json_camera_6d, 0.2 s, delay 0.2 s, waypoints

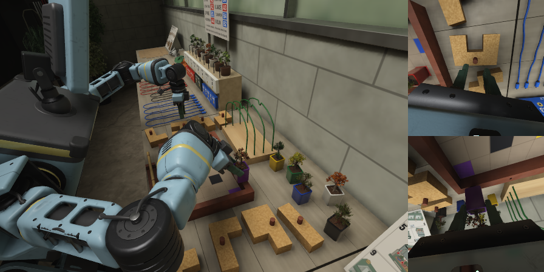R 107 104 692, 69 49 53, -25 -53 81, 42. L -107 -109 1051, 9 83 55, 6 -56 83, 34. Base. Camera 601, -8 -83 -56
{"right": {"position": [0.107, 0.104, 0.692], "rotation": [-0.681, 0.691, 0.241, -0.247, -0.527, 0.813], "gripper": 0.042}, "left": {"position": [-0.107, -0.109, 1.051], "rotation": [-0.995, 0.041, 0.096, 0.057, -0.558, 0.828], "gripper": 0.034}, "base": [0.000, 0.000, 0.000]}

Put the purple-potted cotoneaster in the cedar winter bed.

{"right": {"position": [0.091, 0.124, 0.682], "rotation": [-0.675, 0.706, 0.215, -0.286, -0.519, 0.806], "gripper": 0.032}, "left": {"position": [-0.107, -0.109, 1.051], "rotation": [-0.994, 0.037, 0.102, 0.065, -0.554, 0.830], "gripper": 0.034}, "base": [0.000, 0.000, 0.000]}
